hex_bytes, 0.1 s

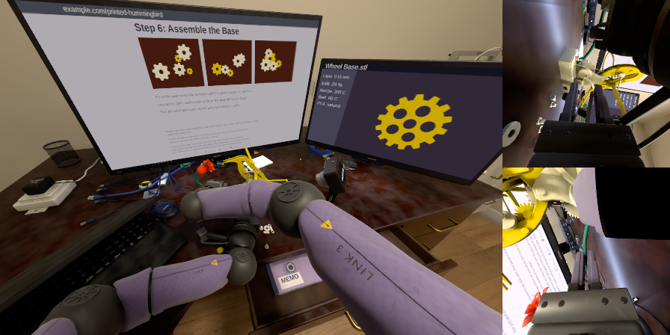R -89 357 407, 18 47 87, -9 88 -46, 4. L -21 363 339, 0 12 99, 1 -99 12, 24. Head -15 34. Camera 423, 0 56 83, 100 0 0

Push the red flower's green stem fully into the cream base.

80C7F68007F07EB82AFFF7FF800800800800800A58800800
